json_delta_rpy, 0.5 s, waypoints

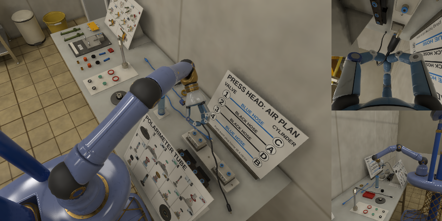R 583 18 215, -14 -80 -59, 96 -24 11, 5, tips 0 -13 133, 7 5 133, -7 6 132. Base. Camera 201 -321 982, 30 51 -81, 86 -50 0

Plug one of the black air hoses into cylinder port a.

{"arm": {"position": {"x": 3.2, "y": 16.7, "z": -58.4}, "rotation": {"roll": -7.7, "pitch": 1.2, "yaw": 0.2}, "grip": 0.00, "thumb": {"thumb_x": 0.0, "thumb_y": 3.4, "thumb_z": -2.2}, "index": {"index_x": -2.7, "index_y": -2.6, "index_z": -1.9}, "middle": {"middle_x": 0.8, "middle_y": -2.4, "middle_z": -1.3}}, "base": {"forward": 0.0, "left": 0.1, "turn_left": 0.0}}
